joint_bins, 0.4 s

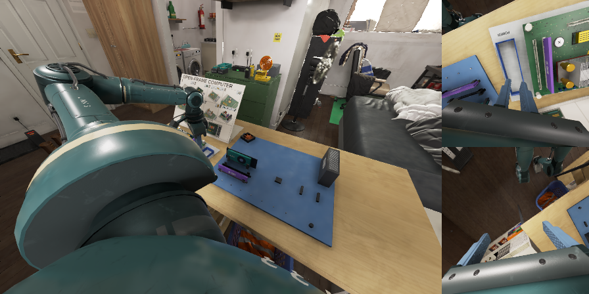R joints 114 67 -81 123 -65 109 -119, 329 -268 295, 1 1 -100, 0 100 1, 110. L joints 58 111 -74 110 95 -73 -8, 265 545 92, 1 1 -100, 15 99 1, 19. Torso joints 378. Base. Head 57 40. Camera 75 71 496, 42 64 -64, 84 -54 0

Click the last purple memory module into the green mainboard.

128 128 128 128 128 128 128 255 125 112 138 150 117 121 107 45 128 128 128 128 128 128
